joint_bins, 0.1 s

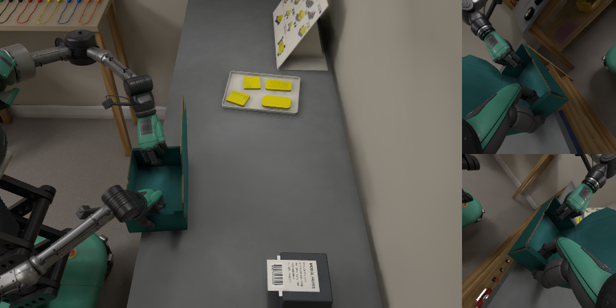R joints 86 47 -73 93 99 -68 -56, 551 -118 40, 23 -7 -97, -6 99 -9, 9, tips 15 37 123, 23 61 124, 6 61 123, -10 43 54, -22 42 50. L joints 84 50 -73 103 91 -64 -41, 528 111 39, 21 10 -97, -10 99 8, 6, tips 14 -38 124, 23 -59 124, 6 -59 123, -10 -44 55, -22 -42 50. Torso joints 199. Base. Camera 786 -731 973, -3 68 -73, 100 3 -1

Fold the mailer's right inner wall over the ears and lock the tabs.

128 128 128 129 128 128 129 0 128 128 128 128 128 128 128 128 128 128 128 128 128 128 128 128 128 128 129 128 128 128 1 128 128 128 128 128 128 128 128 128 128 128 128 128 128 128 128 128 128 128
